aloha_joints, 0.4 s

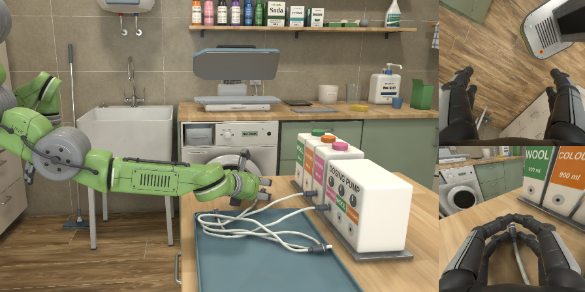R joints 63 -1 45 39 85 -56 23, 510 -651 30, 91 -24 -34, -26 -97 0, 0, tips 19 -3 146, 18 8 146, -18 15 146, -18 -11 146. L joints -40 -9 48 78 109 161 118, 385 -57 35, 0 0 -100, -86 51 0, 126, tips 18 74 147, 18 -74 147, -18 -74 147, -18 74 147. Torso joints 748. Base. Camera -430 -879 400, 91 34 -26, 35 -94 1
[-0.693, -0.153, 0.830, 1.370, 1.902, 2.803, 2.053, 1.00, 0.018, 0.074, 0.147, 0.018, -0.074, 0.147, -0.018, -0.074, 0.147, -0.018, 0.074, 0.147, 1.096, -0.013, 0.788, 0.672, 1.475, -0.979, 0.409, 0.00, 0.019, -0.003, 0.146, 0.018, 0.008, 0.146, -0.018, 0.015, 0.146, -0.018, -0.011, 0.146, 0.748, 0.000, 0.000, 0.000]

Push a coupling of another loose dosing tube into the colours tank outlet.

[-0.693, -0.153, 0.830, 1.369, 1.902, 2.803, 2.053, 1.00, 0.018, 0.074, 0.147, 0.018, -0.074, 0.147, -0.018, -0.074, 0.147, -0.018, 0.074, 0.147, 1.050, -0.123, 0.904, 0.753, 1.348, -0.816, 0.528, 0.00, 0.019, 0.014, 0.136, 0.018, -0.018, 0.131, -0.018, -0.012, 0.133, -0.018, 0.015, 0.132, 0.748, 0.000, 0.000, 0.000]
